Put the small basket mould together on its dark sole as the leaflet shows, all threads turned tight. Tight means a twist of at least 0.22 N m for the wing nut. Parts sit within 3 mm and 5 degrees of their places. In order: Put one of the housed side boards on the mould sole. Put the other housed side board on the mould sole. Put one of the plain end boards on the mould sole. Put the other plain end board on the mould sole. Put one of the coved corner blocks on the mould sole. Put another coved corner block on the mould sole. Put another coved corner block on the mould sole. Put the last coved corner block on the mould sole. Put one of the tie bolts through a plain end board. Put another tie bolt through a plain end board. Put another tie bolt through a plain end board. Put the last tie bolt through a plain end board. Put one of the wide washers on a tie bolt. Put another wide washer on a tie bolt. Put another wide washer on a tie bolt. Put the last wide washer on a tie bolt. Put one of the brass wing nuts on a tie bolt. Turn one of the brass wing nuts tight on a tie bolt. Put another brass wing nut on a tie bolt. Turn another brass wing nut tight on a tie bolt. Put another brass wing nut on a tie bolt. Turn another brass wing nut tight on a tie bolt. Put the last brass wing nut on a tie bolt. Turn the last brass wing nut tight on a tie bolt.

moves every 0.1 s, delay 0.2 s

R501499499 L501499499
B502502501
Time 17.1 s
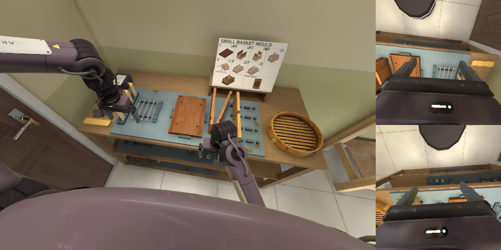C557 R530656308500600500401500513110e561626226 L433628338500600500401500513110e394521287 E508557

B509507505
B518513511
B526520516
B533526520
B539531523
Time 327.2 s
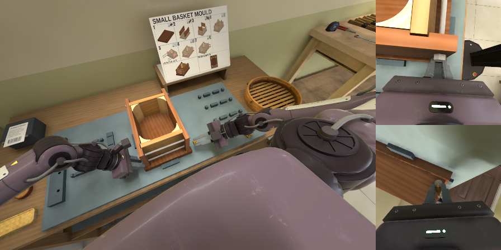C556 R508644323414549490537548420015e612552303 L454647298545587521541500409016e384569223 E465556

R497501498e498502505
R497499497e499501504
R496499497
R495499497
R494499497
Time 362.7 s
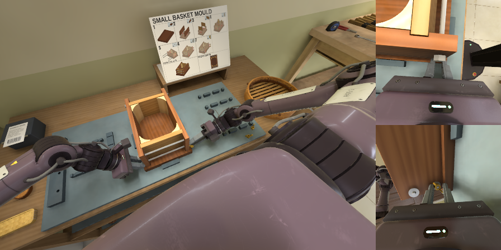C556 R504645321417542462545589499022e605556314 L455646298546587521541500409016e384569223 E465556

R500500498456526474500
R499500498457527475500
R499499498456527477500
R499499498457527480500
R498499499471519487500
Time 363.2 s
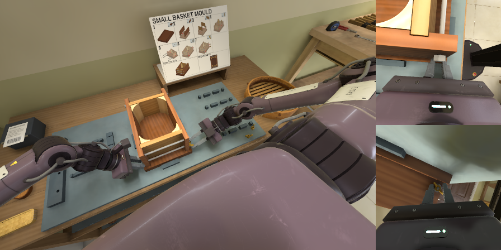C556 R504645321421550464553526419022e605553314 L454646298545587521541500409016e383569223 E465556

R499499499489508495500
hold
hold
R499498499518488508524
R500498499536477516500
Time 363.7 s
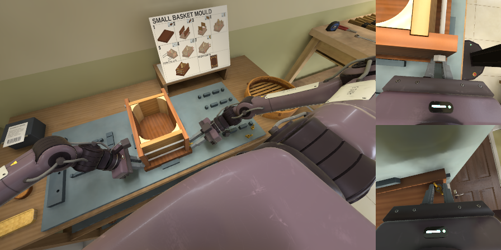C556 R504645321421550465534488407022e605553314 L455646298545587521541500409016e384569223 E465556

R502498500542474520500
R503498500542474522500
R502499500542475525500
R501498499542475526500
R500498498543476524500
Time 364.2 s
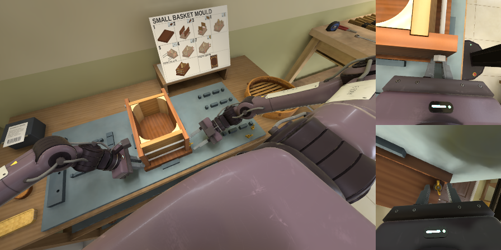C556 R505645321419547464559558444046e605554314 L455646298545587521541500409016e384569223 E465556

R500499498544477521500
R500500498545477520500
R500499499545477520500
R499499499545478520500
R498499498545478520500
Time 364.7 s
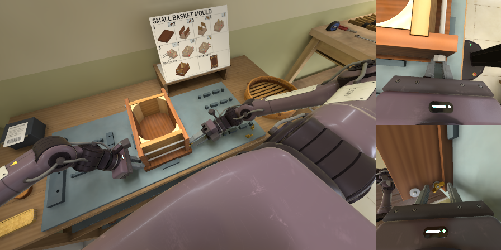C556 R505645321417542462530590533046e605555314 L455646298545587521541500409016e384569223 E465556

R498500497545477520500
R497500497545477520500
R498499498545478520500
R499499498542479519476
R500499498526487512500
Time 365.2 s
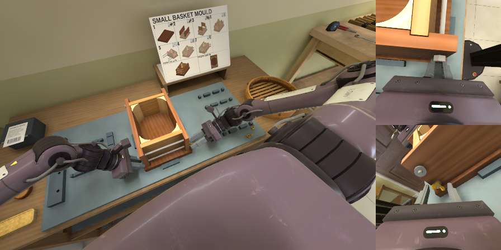C556 R504645321417542462475533591046e605556314 L455646298545587521541500409016e384569223 E465556

R500499499509495504500
hold
hold
hold
R499499499497502499500
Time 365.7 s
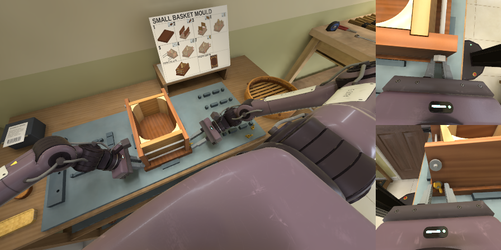C556 R504645321417541462458499591022e605556314 L455646298545587521541500409016e384569223 E465556

R499500499481510492500
R500501499464518484500
R499500499457522480500
R499499499455523479500
R500499499455523480500
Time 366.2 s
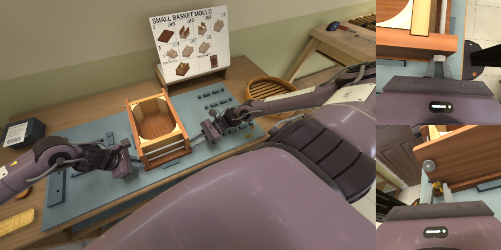C556 R504645321417541462477538590022e604556314 L454646298545587521541500409016e383569223 E465556

R500498500455522480500
R500498500455522480500
R499499499455523480500
R500500499455523480500
R500500499456523479500
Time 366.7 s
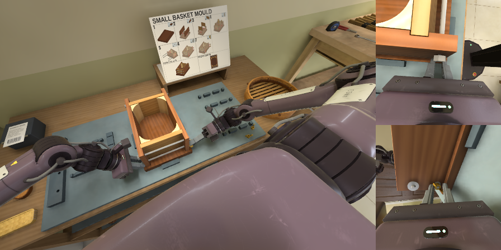C556 R504645321417541462532591527022e605556314 L455646298545587521541500409016e384569223 E465556

R501500499457523477500
R501500498458524474500
R500499498458525474500
R498499497458526476500
R497499497458527479500
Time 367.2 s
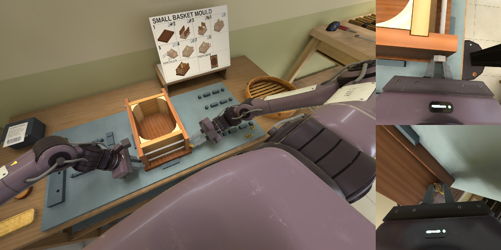C556 R504645321420547463559554440022e605554314 L455646298546587521541500409016e384569223 E465556

R498498498464523483500
R498497499494504498500
R499497500527483513524
R502498500542474521500
R504498500544472524500
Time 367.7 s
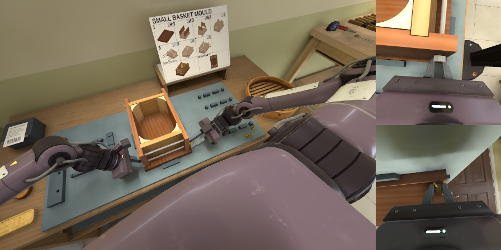C556 R504645321421550464546510412022e605553314 L455646298545587521541500409016e384569223 E465556

R503498500544474526500
R501498499544475527500
R500499498545475524500
R499499499547476522500
R499499499548477522500
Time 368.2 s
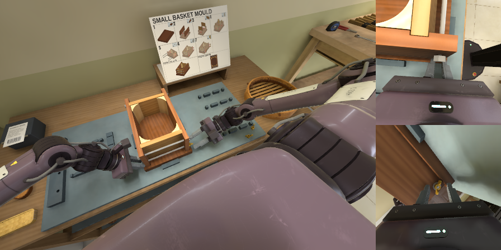C556 R505645321417542462551584482046e605555314 L455646298545587521541500409016e384569223 E465556

R500499498547477521500
R499499498547476521500
R498499498548476521500
R497500498548477521500
R497500497547477521500
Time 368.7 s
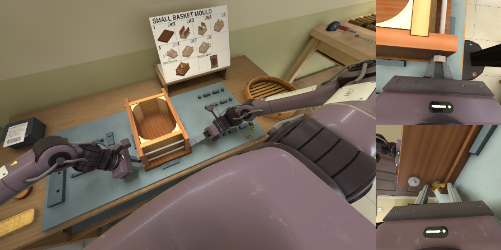C556 R504645321417541462502570571046e605555314 L455646298545587521541500409016e384569223 E465556

R498499497547476521500
R499499498544478519473
R500499499528486512500
hold
hold
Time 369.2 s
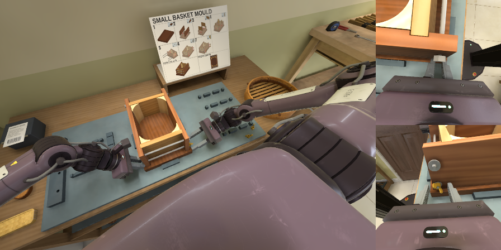C556 R503645321417542462454488588046e605556314 L455646298545587521541500409016e384569223 E465556

hold
hold
R499499499499501500500
R498500498490505498500
R497501498481508496500
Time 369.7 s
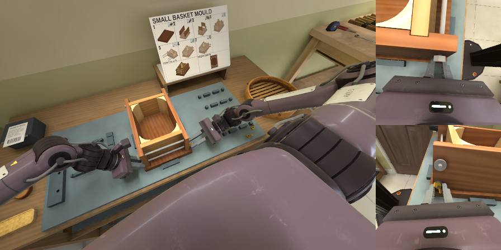C556 R504645321417542462452485587019e604556314 L455646298545587521541500409016e384569223 E465556

R498500499486506497500
hold
R499499499499501500500
hold
hold
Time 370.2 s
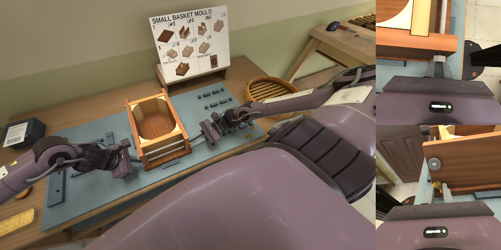C556 R503645321416538461459503591020e604558314 L454646298545587521541500409016e383569223 E465556

R499499499499501499500
R499499499490504495500
R499499499481508492500
R499499499477511490500
R499499499476511489500
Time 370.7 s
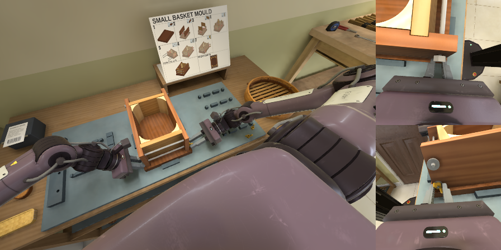C556 R503645320416538461464515592020e604559314 L454646298545587521541500409016e383569223 E465556

R499498499476511489500
R499498499476511489500
R499499499476511489500
R499499499476511489500
R499499499476511489500
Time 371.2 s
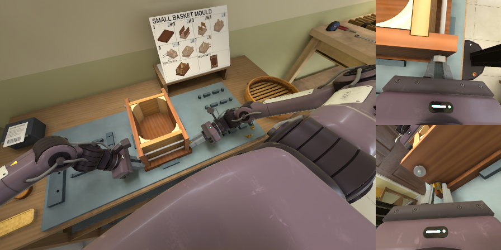C556 R503645320416538462490559580020e604558314 L455646298545587521541500409016e383569223 E465556

R499499499477510490500
R499499499483508492500
R499499499489505495500
R499499499492504496500
R499499499492504496500
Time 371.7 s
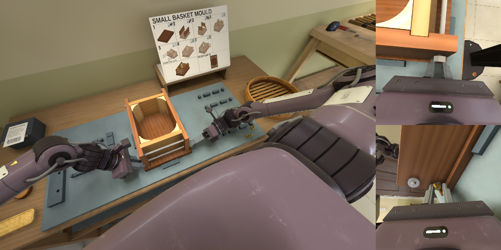C556 R503645320416538461514585551020e604558314 L454646298545587521541500409016e383569223 E465556

R499499499492504496500
R499499499491504496500
R499500498486507494500
R499500498479509491500
R500499498476510489500
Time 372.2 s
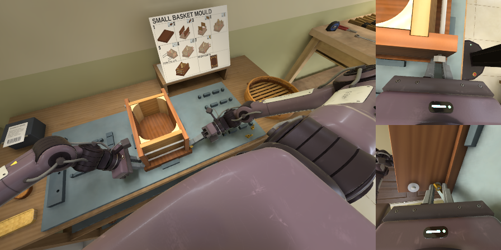C556 R503645321416537461525591534020e604558314 L455646298545587521541500409016e383569223 E465556

R500499498477510489500
R500499498483508492500
R500499497489505495500
R500499497491504496500
R500499497492504496500
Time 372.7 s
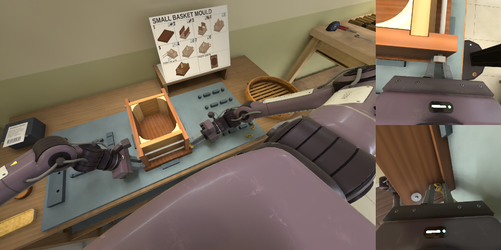C556 R503645321416538462543590494020e604558314 L455646298545587521541500409016e384569223 E465556

R500499497492503497500
R500499497491503496500
R500499497485506493500
R499499497480509491500
R499499496483508493500
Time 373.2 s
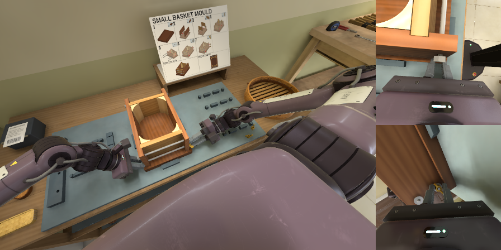C556 R503645321416538462549584476020e604558313 L455646298545587521541500409016e383569223 E465556

R499499496489505495500
R499499496491503495500
R499498496492503495500
R499498496492504496500
R499498496492504496500
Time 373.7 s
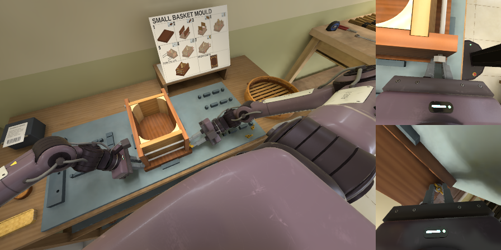C556 R503645321416539462554568451020e604558313 L455646298546587521541500409016e383569222 E465556

R499498495493503495500
R499498495493503494500
R499498495493504494500
R499498495493504494500
R499497495492503495500
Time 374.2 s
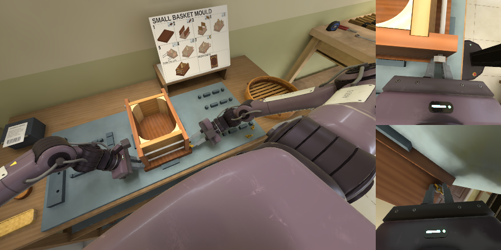C556 R503645321417543463556555438020e604556314 L455646298546587521541500409016e383569222 E465556

R499497495491504494500
R499497495487508490500
R499497495482511487500
R498497495478513488500 L500499499
R498496496478513490500
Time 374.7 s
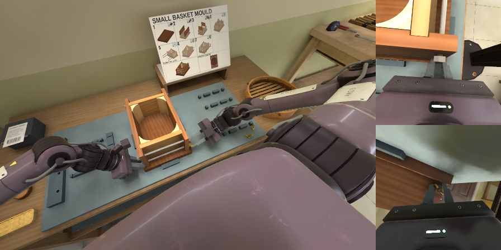C556 R503646321420549465555533423020e604554314 L454646298546587520541500409016e383569222 E465556

R498496496484510494500
R497496496489506497500
R500499498501499500497 L500499498500500500500
hold
hold
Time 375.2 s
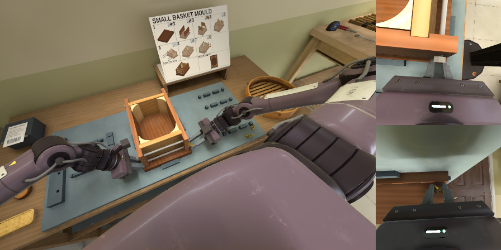C556 R504646321422551464543502410021e604554314 L454646298545587520541500409016e383568222 E465556

hold
hold
R501497499500500501525
R502497500
hold
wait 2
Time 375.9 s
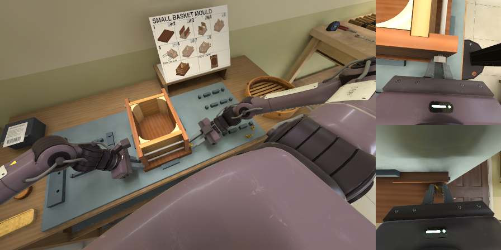C556 R504646321422551464545507411021e605554314 L454646298545587520541500409016e384569223 E465556

hold
hold
hold
hold
hold
hold
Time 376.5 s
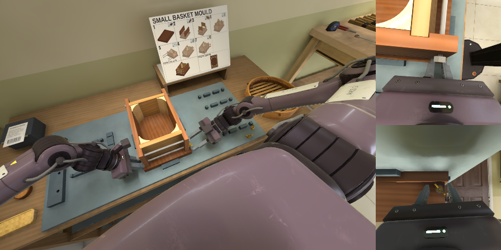C556 R504646321422551464545507411046e605553314 L454646298545587520541500409016e384569223 E465556

hold
R501500498
hold
R500499498
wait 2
R500498498512493505500
R500496498524485511500
R500496498528482514500
R499496499526483514474
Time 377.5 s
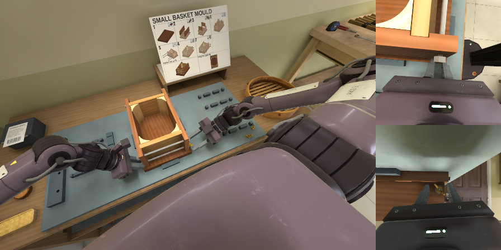C556 R505646321421551465551520416046e605552314 L454646298545587520541500409016e384569223 E465556

R500497499516490509500
R500498499506497503500
R500499498
R500499498500500500500
hold
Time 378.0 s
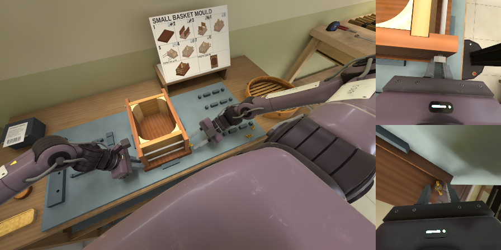C556 R504645321420549464559552438026e605552314 L454646298545587520541500409016e384569223 E465556

R499500498499500500500
R496500497495503499500
R494500496491505499500
R496500496493503499500
hold
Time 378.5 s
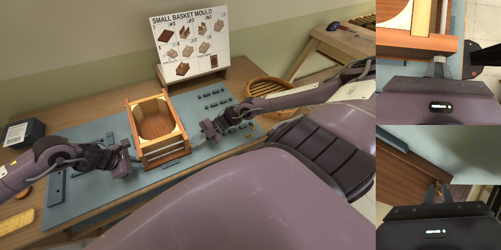C556 R503645320420547464558548434020e605554314 L454646298545587520541500409016e384569223 E465556

hold
R499499499500501500500
R500499499497503497500
R500499498493505494500
R499499498491506493500
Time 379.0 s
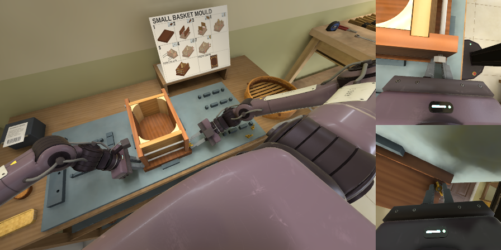C556 R503645320419547464556542429020e605555314 L454646298545587520541500409016e384569223 E465556

R499499499491506494500
R499498499491506494500
R499498499492506495500
R498497499495504497500
R498497499498501499497
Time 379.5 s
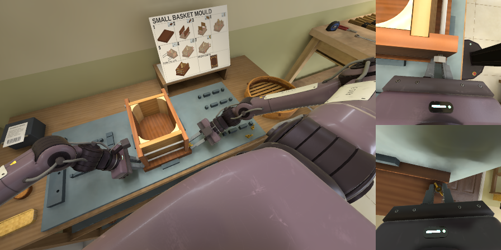C556 R503646320421551465551522417021e604554314 L454646298545587520541500409016e383569223 E465556

hold
R498497499500500501500
hold
hold
hold
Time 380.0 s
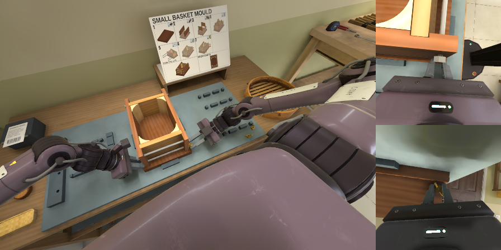C556 R503646320422551464551520416019e604554314 L454646298545587520541500409016e383569223 E465556

hold
R498497500496503499500
R498497500488508495500
R498497499482512492500
R497497499480513492500
R497497499485510494500
R497497500493505497500
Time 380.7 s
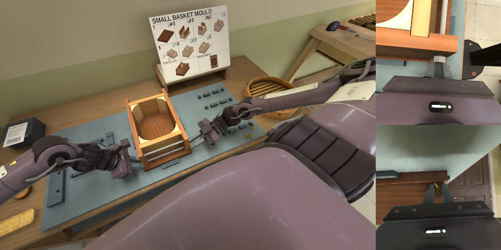C556 R503646320422551464538495408020e604554314 L454646298545587520541500409016e383569223 E465556

hold
R500499498500500500500
hold
hold
hold
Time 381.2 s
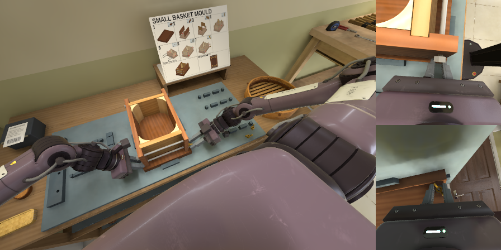C556 R503646320421551465535489407021e604553314 L454646298545587520541500409016e384569223 E465556

hold
R499499498
R498498498496501498500
R497497499492503497500
R497497499493503497500
R497497499496502498500
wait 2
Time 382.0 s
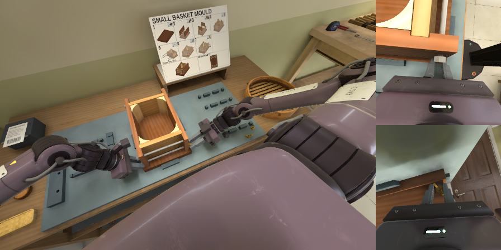C556 R503646320421550464532483407023e604554314 L454646298545587520541499409016e383569223 E465556

R499497500498501500523 L500499499501500500514
R500497500
R500497500499500499500
hold
hold
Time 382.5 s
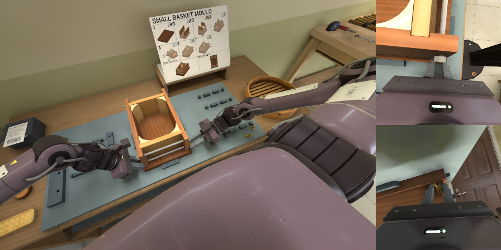C556 R503645320421550464531482407037e605554314 L454646298546587520541499409026e384569223 E465556

hold
hold
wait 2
R511495503 L494498496
R522491508 L489494494500500500470
R525492508500500499500 L490480495
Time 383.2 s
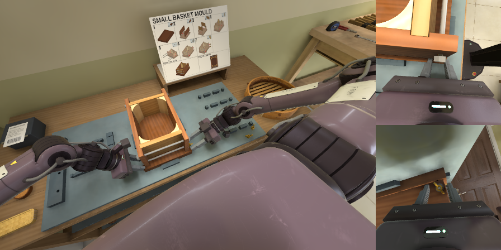C556 R504645321421550464531481407046e605551314 L454646298545587520541500409030e383568222 E465556

R526496506501500496500 L495468497
R535501506507499485500 L499466498
R544504507512498473497 L501472499
R547504508514497468500 L500484499
R548504508514496467500
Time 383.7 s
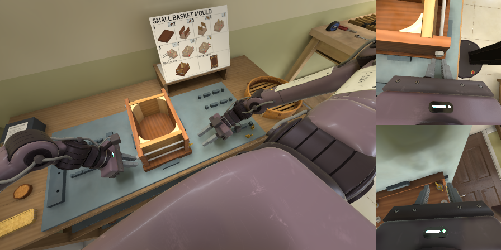C556 R521644326431565467529483406046e601531314 L451633297545587520541500409000e381562219 E465556

R550504508513497466500 L500499499
R551502509513497466490e479473505 L501500500501500500500
R552501509514497466500e477480509 L503499501
R552500509514497466497e476490515 L505499501
R552499509513497466500e473499522 L505499501
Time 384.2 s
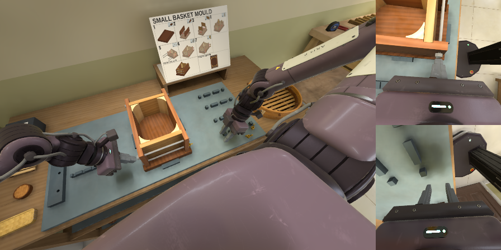C556 R548646332485598487526491404033e591514314 L451631297545587521541500409000e381562220 E465556

R550498509513497466500e469506529 L504500501
R544497508512497470500e468513531 L503500500
R537496507510497475500e469515528 L502499500500500499529
R525497504507498483500 L502499499
R513498501503499491500 L501499498
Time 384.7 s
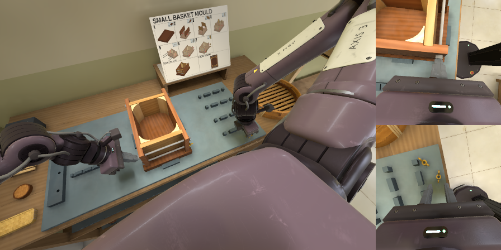C556 R574645337543590511528499404030e576516327 L453631298545587521541500409000e382562221 E465556

hold
R503499499501500499500
hold
hold
hold
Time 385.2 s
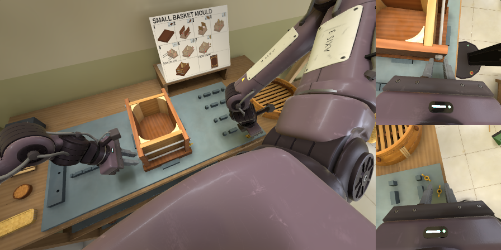C556 R579644339553583517530500405030e572518330 L453631298546587521541500409029e382562221 E465556

hold
R498509497500509500500
R497518496500516499500
R498519497500512499500 L501500500
R499516498500505500500 L503501501
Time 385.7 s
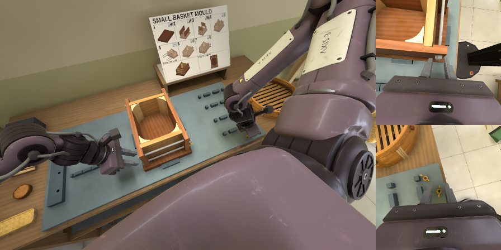C556 R579648338555583510518500402030e571523333 L453631298546587521541500409029e382562221 E465556

R500512498 L504501500
R500509498500500501470 L504500499500500500471
L502500499
R500500499501500500500
R500499499
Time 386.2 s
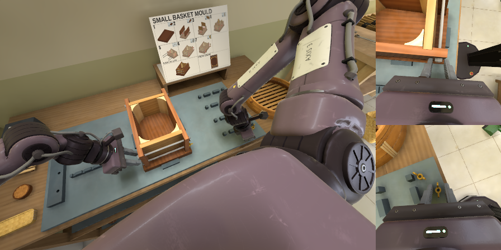C556 R579654337555583507514499401030e570529335 L455631298546587520541500409029e382563222 E465556

hold
hold
hold
hold
hold
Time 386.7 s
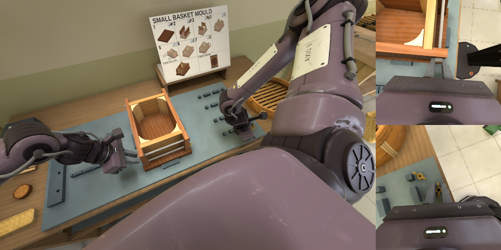C556 R579654337556583508514500401015e570529336 L455632298546587520541500409016e382563222 E465556

hold
hold
R500492499
R500484499499500501500e502485494
R498478499498498505500e510472485
R497475499497497510500e522466474
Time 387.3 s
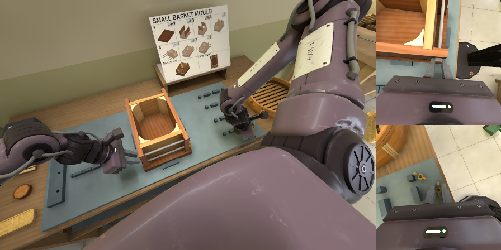C556 R579651337555583507513500401015e571526334 L455632298546587520541500409016e382563222 E465556

R497474498497496513500e528464465
R497473498496496514500e523464462
R491471497496495516500e519463456
R485468496496494519500e516464450
R482467495496493521500e514469447
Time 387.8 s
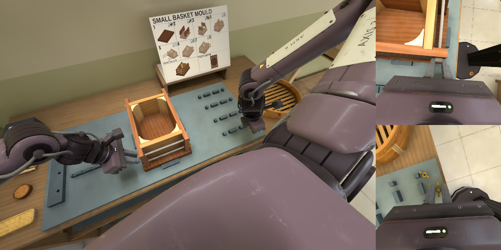C556 R576637337533594505522497402015e583506314 L454632298546587520541500409016e382563222 E465556

R471468493496492525500
R456470489496490530500e527495447
R445477486497489532500e540518456
R439487485498489533500e543534472
R437494485500489534500e534535488
